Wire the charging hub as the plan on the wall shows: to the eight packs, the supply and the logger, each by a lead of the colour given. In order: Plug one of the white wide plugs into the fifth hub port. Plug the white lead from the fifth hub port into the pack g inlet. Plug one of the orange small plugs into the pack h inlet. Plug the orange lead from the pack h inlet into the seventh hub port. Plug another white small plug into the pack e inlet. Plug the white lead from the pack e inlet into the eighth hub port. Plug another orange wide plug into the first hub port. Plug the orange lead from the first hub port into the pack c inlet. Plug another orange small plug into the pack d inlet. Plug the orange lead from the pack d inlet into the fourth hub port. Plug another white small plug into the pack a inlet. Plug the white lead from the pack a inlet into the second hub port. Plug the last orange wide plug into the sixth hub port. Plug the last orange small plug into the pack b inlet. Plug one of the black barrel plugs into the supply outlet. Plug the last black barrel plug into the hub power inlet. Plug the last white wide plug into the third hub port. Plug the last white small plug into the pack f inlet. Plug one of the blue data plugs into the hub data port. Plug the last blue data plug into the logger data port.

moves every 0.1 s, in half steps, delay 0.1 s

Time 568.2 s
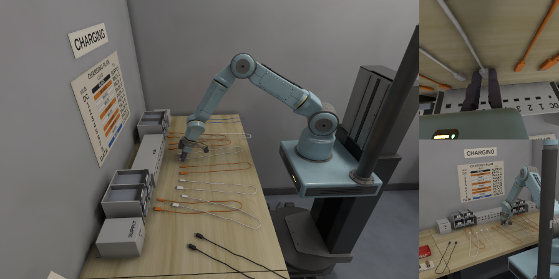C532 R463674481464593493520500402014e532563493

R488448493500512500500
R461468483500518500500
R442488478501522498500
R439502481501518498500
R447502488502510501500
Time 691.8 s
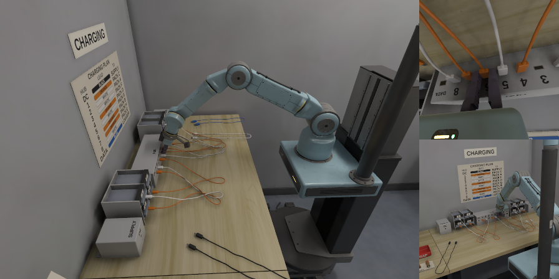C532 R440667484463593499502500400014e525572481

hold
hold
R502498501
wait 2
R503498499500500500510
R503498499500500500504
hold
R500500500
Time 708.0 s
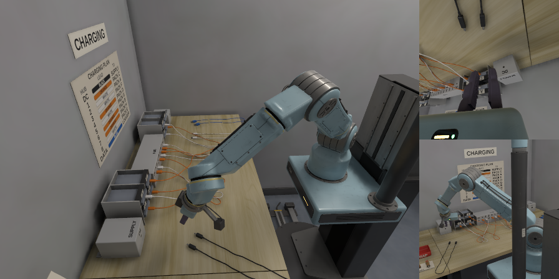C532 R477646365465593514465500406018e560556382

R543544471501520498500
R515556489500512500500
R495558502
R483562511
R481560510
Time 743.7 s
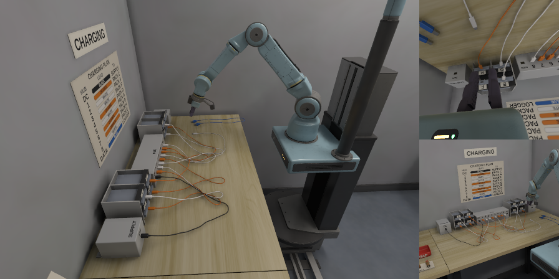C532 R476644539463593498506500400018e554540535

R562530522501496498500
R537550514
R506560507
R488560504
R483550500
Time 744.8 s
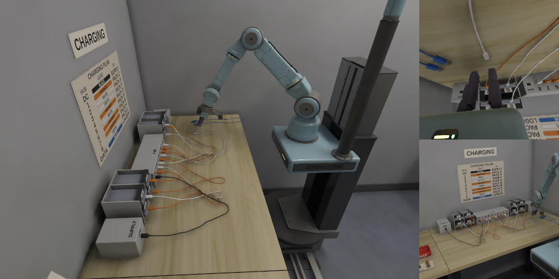C532 R482662543463593497508500400018e547548541

R485526499500496500500
R484534498
R485534499
R488536498
R487534499
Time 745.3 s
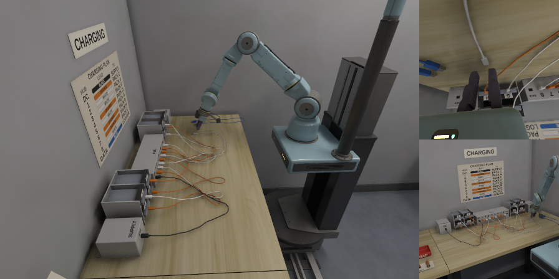C532 R479669542464593497510500400018e542554542

R487534499
R487530499
R493518502
R499504504
hold
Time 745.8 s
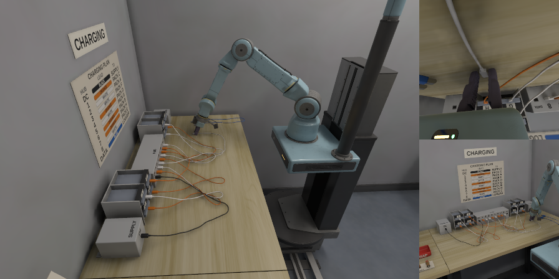C532 R476677542464593497510500400018e537560542

hold
R500500500500500500482
R500500500
hold
hold
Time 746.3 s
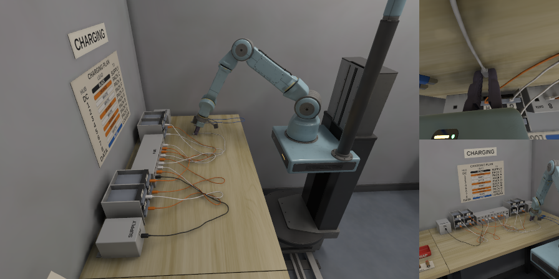C532 R476677543464593497510500400012e537560542

hold
hold
R508480501
R516458502
R525438501
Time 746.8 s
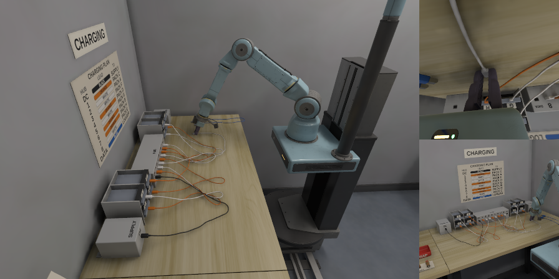C532 R477674543463593497510500400011e540556542

R529430503
R531424503
R522424504
R482442508500502500500
R438468511500504500500
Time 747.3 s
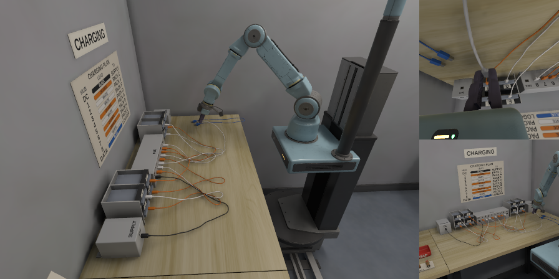C532 R484656543463593497509500400011e552544541

R410488513500506500500
R403498512499506502500
R400500511499506502500
R401500512500506500500
R417502509
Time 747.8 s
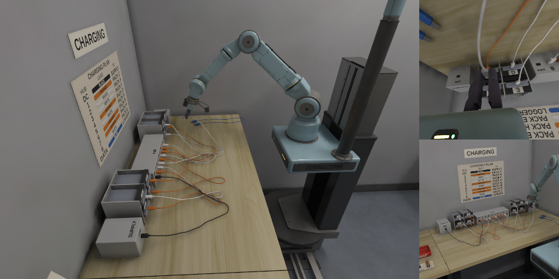C532 R458652547463593498504500400011e539556539

R433504507501502503500
R447504503
R461504500500502500500
R477502498
hold
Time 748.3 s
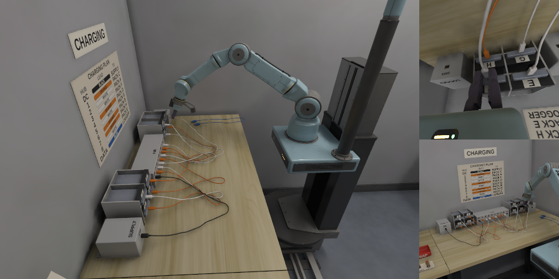C532 R444652548463593499502500400011e532565538

hold
R501500503
hold
hold
R496500500
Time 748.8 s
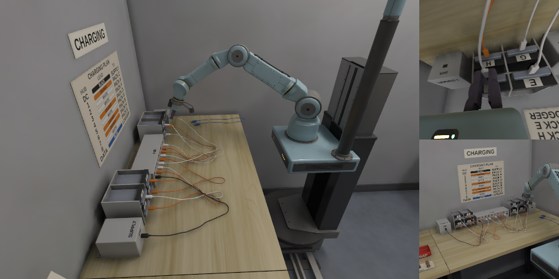C532 R443653548463593499502500400011e532566538

R493500502
R491500501
R491500501
R491500501
R492502499
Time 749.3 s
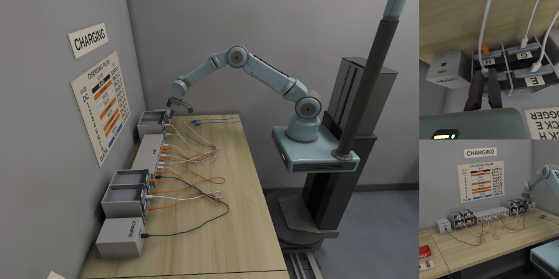C532 R441653548463593499502500400011e531567538

R492500499
R490500498
R487500499
R485500499
R485500501
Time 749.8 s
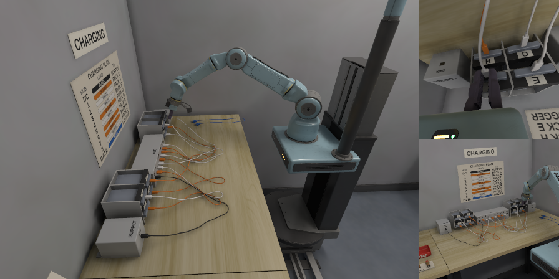C532 R440653548464593499502500400011e530569537

R485500501
R485500501
hold
R487500501
R485500501
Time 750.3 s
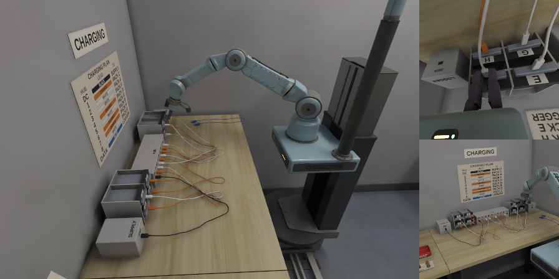C532 R438653548464593499502500400011e529570537

R483500500
R497502501500500500500
R498502499501500503500
hold
hold
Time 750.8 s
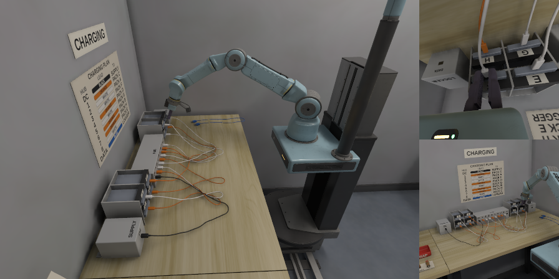C532 R438653548464593499502500400011e529570537

hold
hold
R498500499501498503500
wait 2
R500500500
R503500499
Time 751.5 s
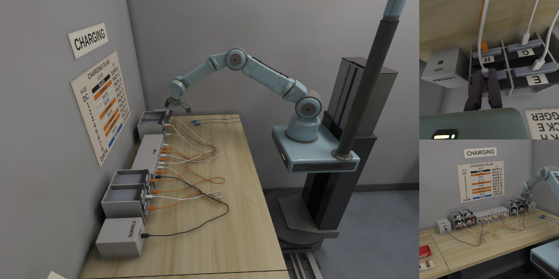C532 R438653548463593500502500400011e529569537

hold
hold
R503500499498500499510
R503500497498500499504
hold
hold
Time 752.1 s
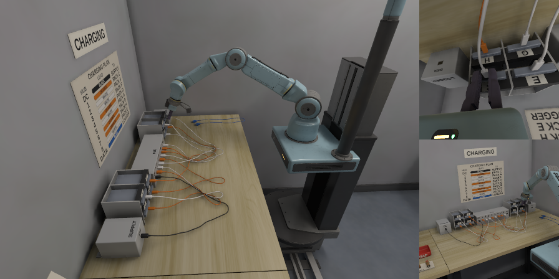C532 R439653548463593499502500400015e530569537

hold
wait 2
R507482498
R517468500500500500506
R532468510500494500500
R545482523500488500500
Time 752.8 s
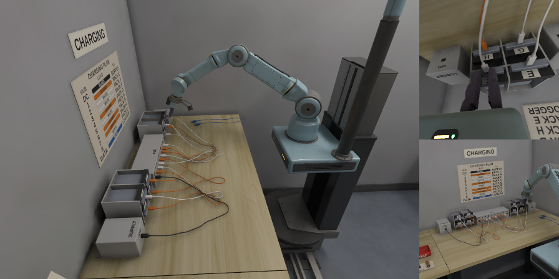C532 R442648548463593499503500400017e532566537

R563490537500482500500
R579496545500478500500
R588500551500474500500
R586500550500474500500
R586500550501474498500
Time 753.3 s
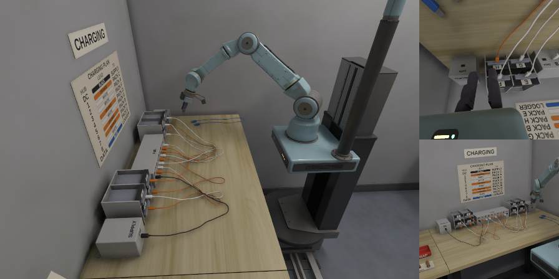C532 R461647559463593492523500403021e545555550

R586500550501474498500
R584502549498476499500
R582506549498476499500
R563526537500478500500
R537546521500484500500
